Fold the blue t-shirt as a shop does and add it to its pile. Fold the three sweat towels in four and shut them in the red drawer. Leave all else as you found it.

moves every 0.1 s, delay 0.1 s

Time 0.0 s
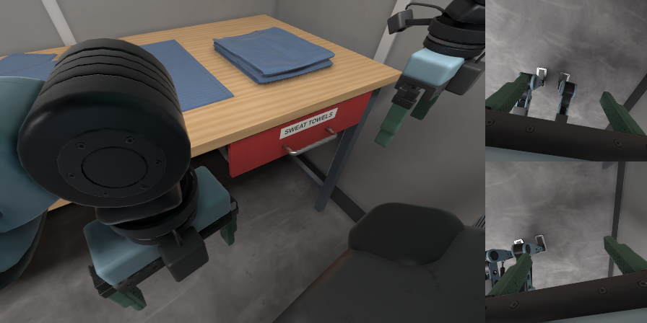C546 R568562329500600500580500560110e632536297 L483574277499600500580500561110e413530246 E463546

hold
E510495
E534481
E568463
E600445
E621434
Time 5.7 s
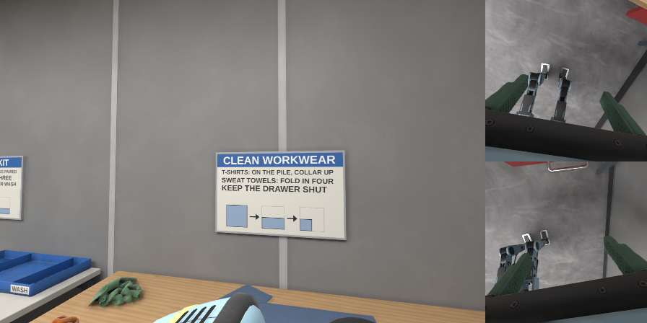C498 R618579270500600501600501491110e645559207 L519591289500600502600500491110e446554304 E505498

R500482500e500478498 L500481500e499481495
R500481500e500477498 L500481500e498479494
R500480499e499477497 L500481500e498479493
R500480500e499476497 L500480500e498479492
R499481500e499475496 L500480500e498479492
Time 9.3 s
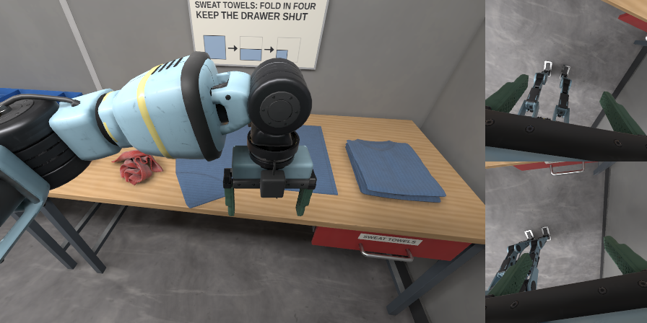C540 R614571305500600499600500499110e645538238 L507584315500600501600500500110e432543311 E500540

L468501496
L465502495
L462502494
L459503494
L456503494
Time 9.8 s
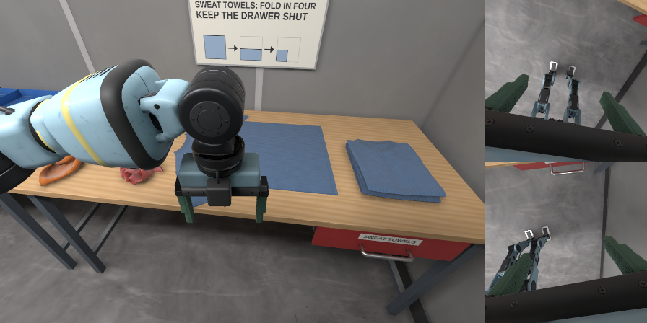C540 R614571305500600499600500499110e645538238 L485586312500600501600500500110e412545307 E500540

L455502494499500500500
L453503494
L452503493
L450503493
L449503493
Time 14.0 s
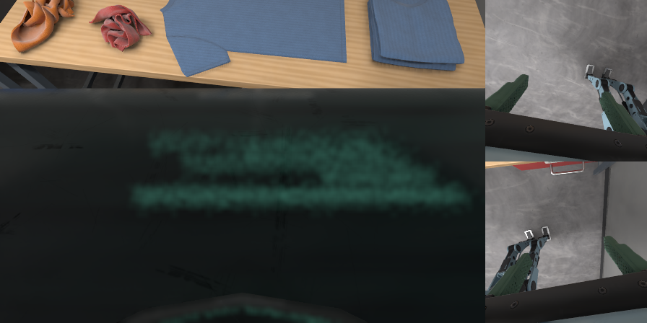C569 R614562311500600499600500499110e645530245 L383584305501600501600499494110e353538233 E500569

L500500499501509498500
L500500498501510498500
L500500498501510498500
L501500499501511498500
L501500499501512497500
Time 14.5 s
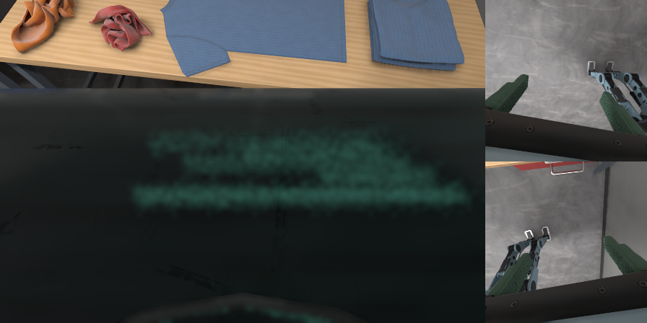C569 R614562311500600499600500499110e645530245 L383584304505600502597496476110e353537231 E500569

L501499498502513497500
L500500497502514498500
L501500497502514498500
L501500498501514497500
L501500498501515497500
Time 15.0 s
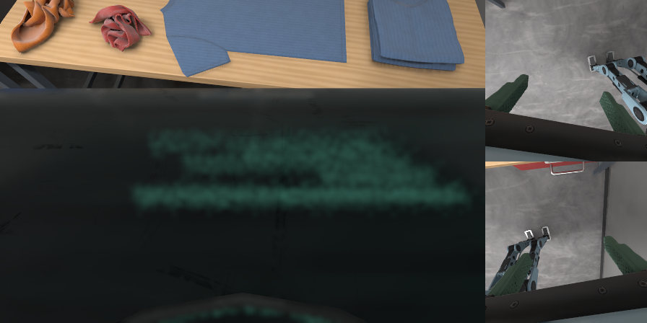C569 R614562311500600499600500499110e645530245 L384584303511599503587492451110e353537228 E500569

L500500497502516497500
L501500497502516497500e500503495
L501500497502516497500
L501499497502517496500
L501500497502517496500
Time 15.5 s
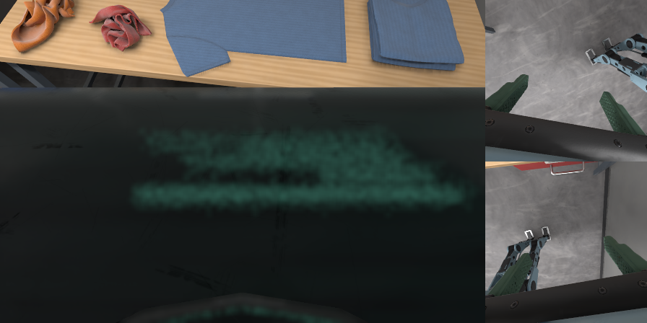C569 R614563312500600499600500499110e645530245 L384584301518598502567489427110e354537226 E500569

L501500497502517497500
L501500497502517497500
L500500496502517497500
L500500496502517497500
L501500496502517497500
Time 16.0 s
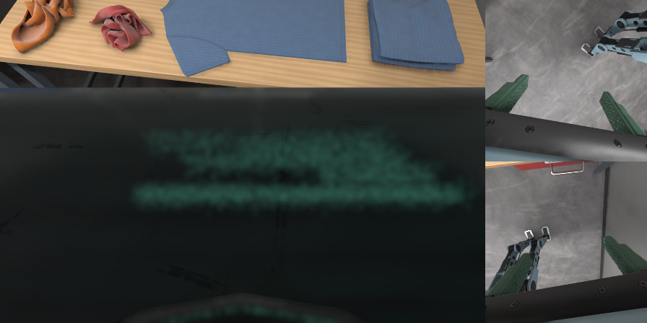C569 R614562312500600499600500499110e645530245 L384584299524597499539489409110e354537225 E500569

L501500497502517496500
L500499497502517496500
L500499497502517497500
L501500496502516497500
L501500497501515497500
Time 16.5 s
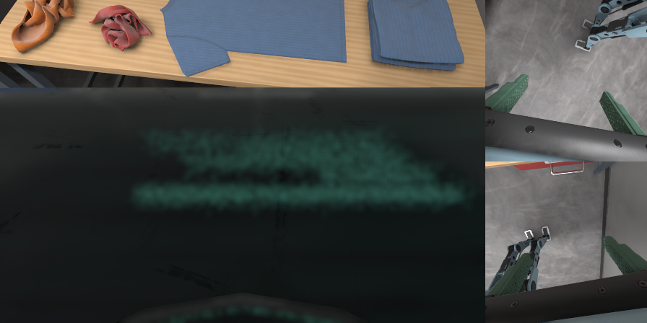C569 R614562312500600499600500499110e645530245 L385584298529595494508491401110e354537225 E500569

L500500497501515497500
L500500497502515497500
L500500497502514498500
L500499497502514498500
L501499497502513497500
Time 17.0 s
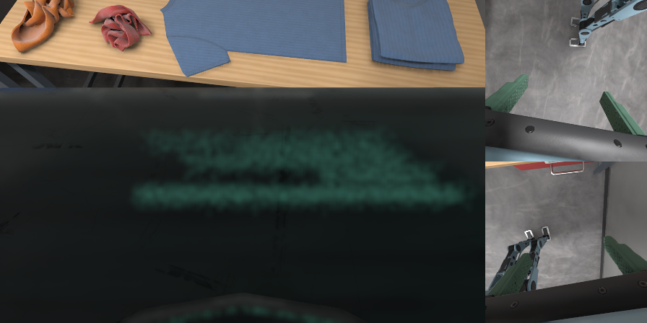C569 R614562312500600499600500499110e645530245 L385583296531594489480495402110e354537227 E500569

L500500497501512497500
L500500497501512498500
L500500498501511498500
L500500498501510498500
L500500498501509499500
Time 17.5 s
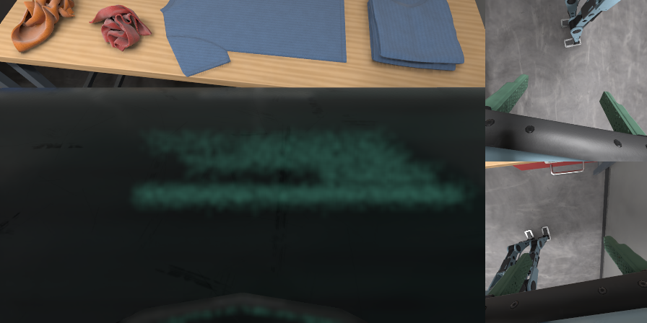C569 R614562312500600499600500499110e645530245 L385583294533593484459498409110e353537228 E500569

L500500498501508499500
L500500498501507498500
L500500499500505499500
L500500499500502500500
L500500500
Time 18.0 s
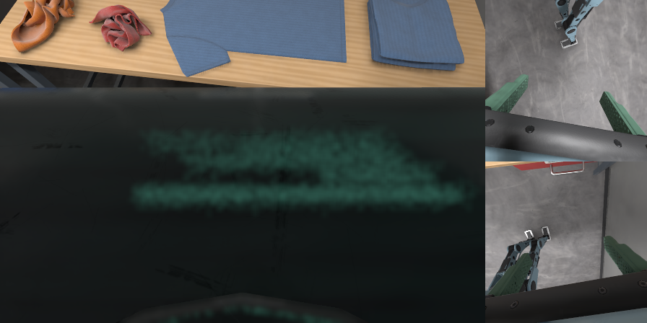C569 R614562312500600499600500499110e645530245 L385583294532593481450500414110e353537228 E500569

hold
E500497
E500482
E500457
E500437
E500436
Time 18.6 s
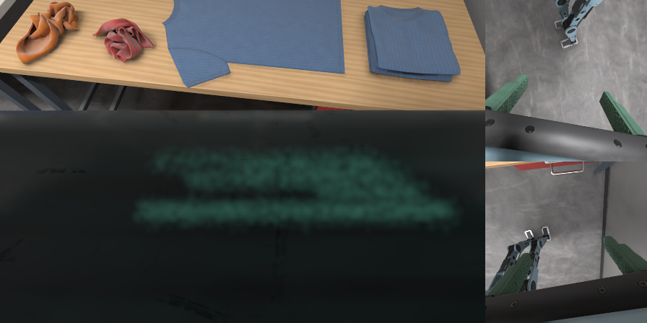C561 R614565309500600499600500499110e645532242 L385585291532593481450500414110e353539226 E500561

E500456
hold
hold
hold
hold
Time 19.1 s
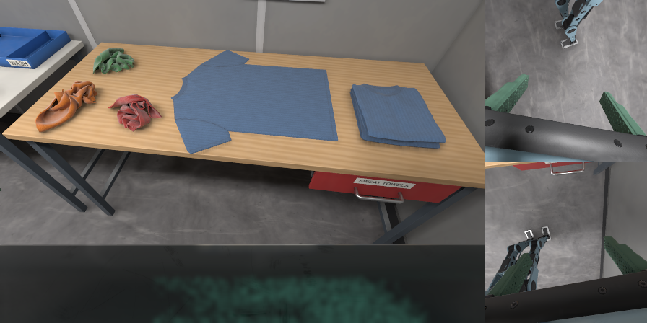C552 R614567307500600499600500499110e645534240 L385588289532593481450500414110e353542224 E500552

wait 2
B501500500
B505500499
B514499498
B523499496
B533499494
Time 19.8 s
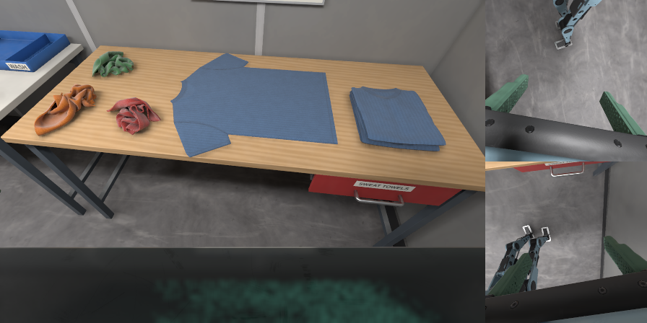C552 R614567307500600500600500499110e645534239 L385588289532593482450500414110e353542222 E500552

B541498493
B548498492
B555498490
B560497489
B564497489
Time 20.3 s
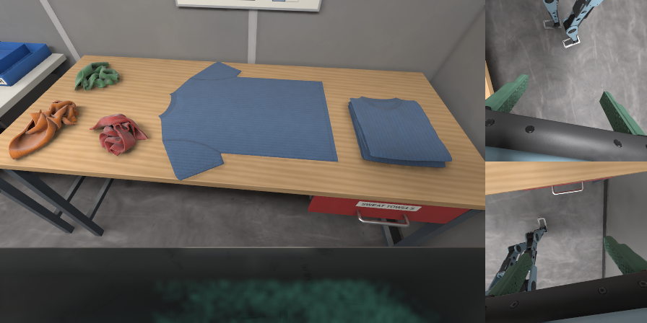C552 R614567307500600500600500499110e645534237 L385588289532593481450500414110e353542220 E500552

B567497489
B569497488
B569496488
B568496488
B566497488
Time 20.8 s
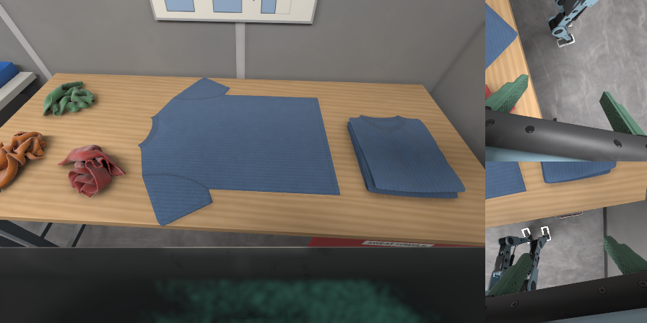C552 R614567307500600499600500499110e645534240 L385588289532593481450500414110e354542224 E500552

B562497489
B558498490
B552498491
B545498492
B538498494
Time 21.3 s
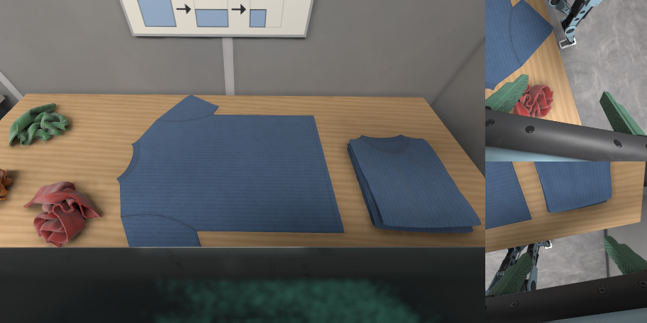C552 R614567307500600499600500499110e645534239 L385588289532593481450500414110e354542223 E500552

B530499495
B521499496
B511499498
hold
hold
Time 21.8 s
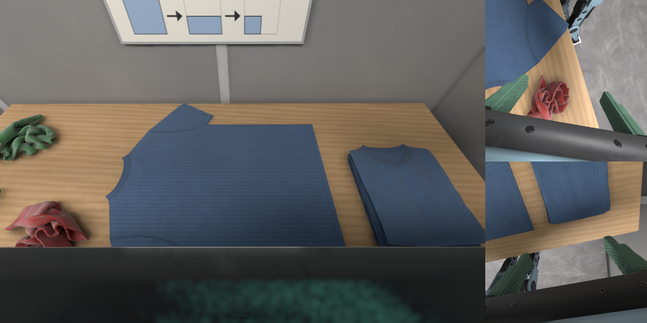C552 R614567307500600499600500499110e645534240 L385588289532593481450500414110e353542223 E500552

hold
hold
hold
hold
hold
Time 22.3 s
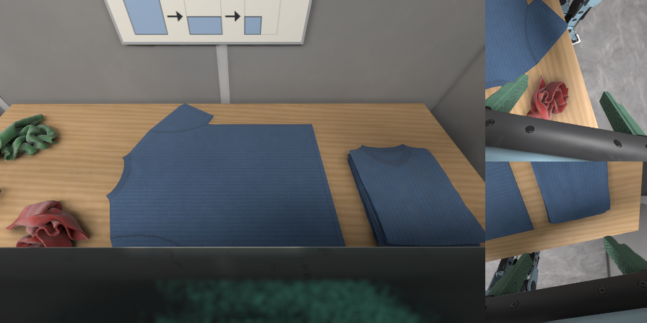C552 R614567307500600499600500499110e645534240 L385588289532593481450500414110e353542224 E500552

hold
hold
R500501500
R501503500500501500500
R502505499500502500500
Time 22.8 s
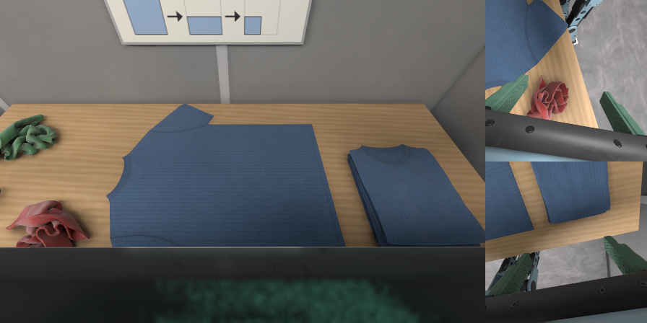C552 R614568307500600499600500498110e645535240 L385588289532593481450500414110e353542224 E500552

R503507499500503500500
R504509499499503500500
R504511498499503500500
R505513498499504500500
R505514497500505500500
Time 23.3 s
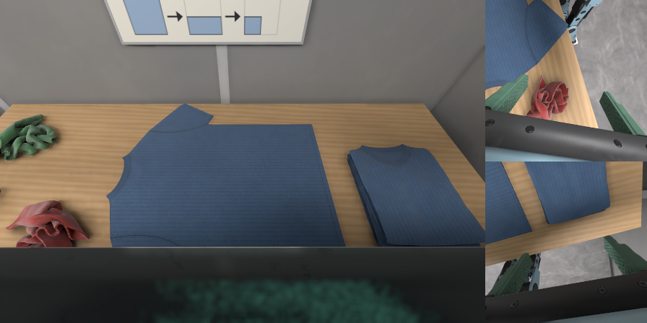C552 R617574306500600498600500491110e645538238 L385588289532593481450500414110e353542224 E500552

R504517497500505500500
R503519497499505500500
R503521498499506500500
R502523497499506500500
R500524497499505500500
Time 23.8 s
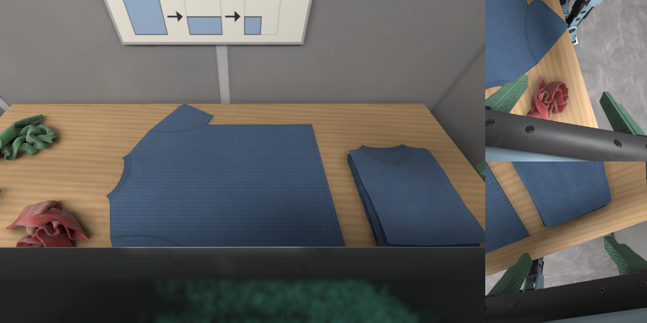C552 R618585304500600497598500481110e646543236 L385588289532593481450500414110e353542224 E500552

R498526497498505500500e500509497
R496528497498505501500e500509498
R494528498499505501500e499507498
R491527499500504501500e499502499
R488529498499503501500e500496503
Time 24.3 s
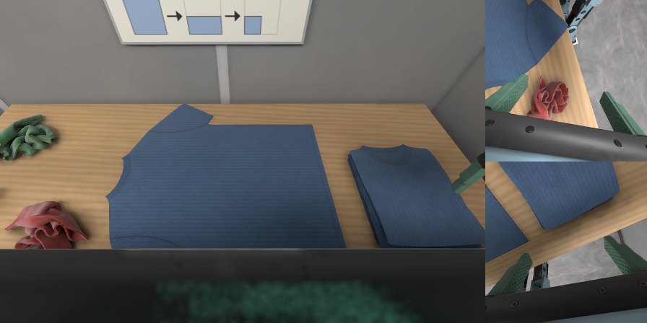C552 R615598303498600495596500473110e646546235 L385588289532593481450500414110e353542223 E500552

R486530498499502501500e500487508
R483529500499502501500e495550506 Le500498501
R480528500499501502500e493566506
R468533503e491571513
R454537507e488562523
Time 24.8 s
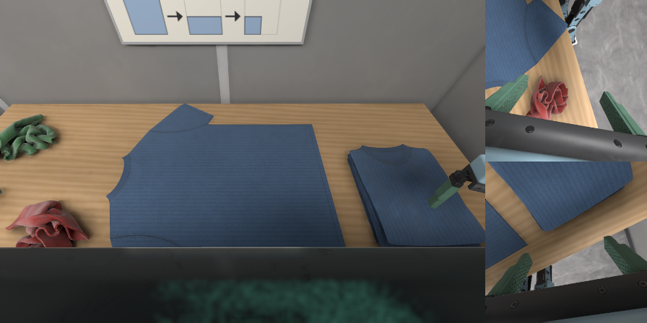C552 R612611301496600493595501468110e646553234 L385588289532593481450500414110e353541224 E500552

R446543509500495502500e487551530
R445539509500494501500e487540531
R451533506501494501500e488528528
R462524501501496501500e491516520
R470520498501497501500e493510516
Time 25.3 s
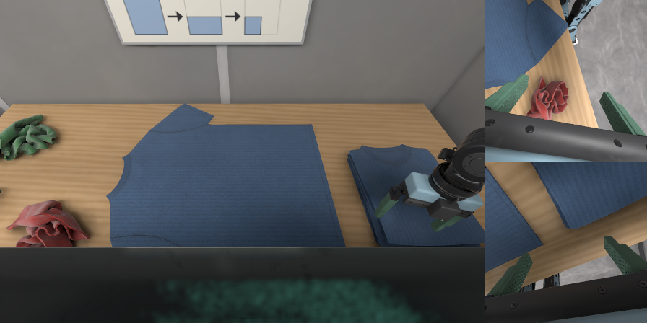C552 R590628303495600492597503475110e640571246 L385588289532593481450500414110e354541224 E500552

R472516498501496500500e493508516
R473516498501495500500e493508516
R474513499502495500500e493506516
R475512497501495500500e492505516
R477510497502495500500e492503516
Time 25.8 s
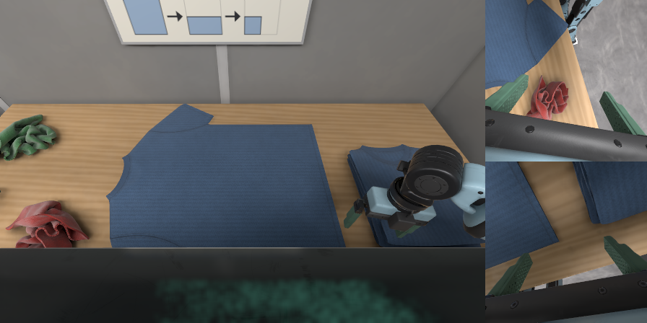C552 R575636302496600494599503483110e636575255 L385588289532593481450500414110e353541224 E500552

R479509497502496500500e493502515
R481509496501496499500e493502515
R483506497502495499500e493500514
R485506497502495499500e494500513
R487506496501496499500e494500512
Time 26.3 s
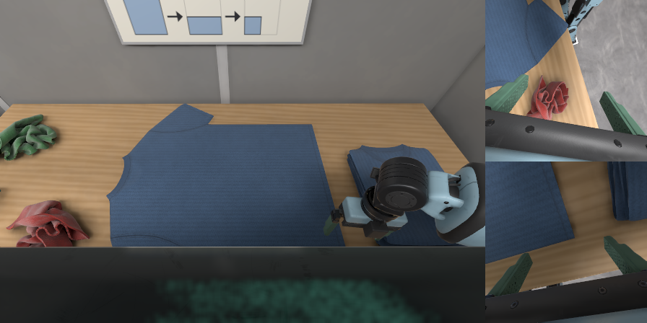C552 R565640301498600498600502492110e632575263 L385588289532593481450500414110e353542224 E500552

R489505497501497500500e495499510
R491503498502497500500e496498508
R493504497501497499500e496499508
R494502498e496499507
R495502499501499500500e497499505
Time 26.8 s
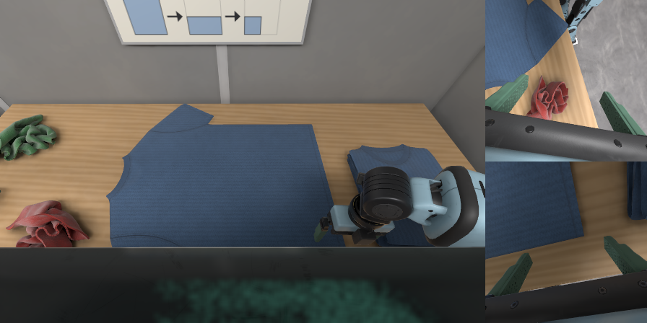C552 R561642299500600500600500497110e630575268 L385588289532593481450500414110e353541224 E500552

R497502499500499500500e499499503
R499501499500499500500
hold
hold
hold
L501504500500497501500
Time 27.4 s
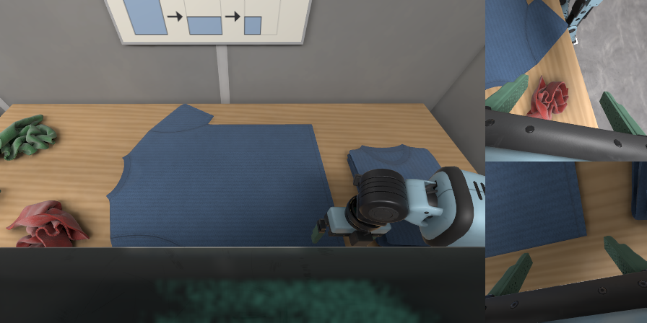C552 R560643299500600500600500499110e630575269 L385588289532593481450500414110e353541224 E500552

R500500500500500500496 L502508501500493501496
R500501500 L502512502500489502500
R500502500500500500493 L502515502500486503495
L503517502499485503500
R500501500 L503517502499484503500
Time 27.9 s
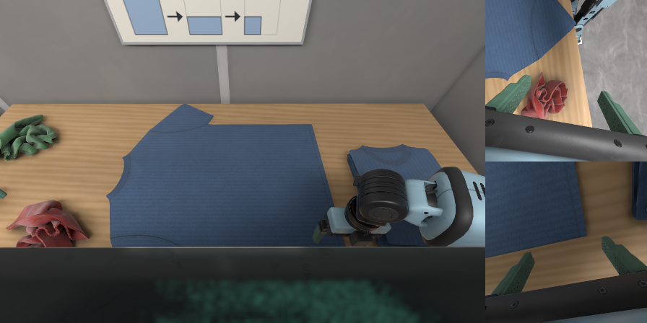C552 R560643299500600500600500499103e630575269 L386594290532594487466498406103e354541222 E500552

R500502500 L503516502500484503500
R500502500500500500495 L503516502500485503495
L503517502500485503500e500503495
R500501500500500500497 L503517502500485503497
R500502500 L503516502500485503500
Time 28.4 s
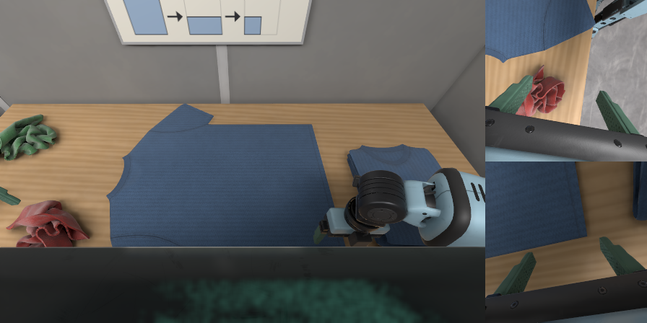C552 R560644299500600500600500499095e630575269 L387603292529596495495497400095e354541220 E500552

R500503499500500499497 L502517501499484503497
L502517502499484503500
R500501500 L503517502500485503500
L503516502500485503500
R500502500500500500495 L502516501500485503495
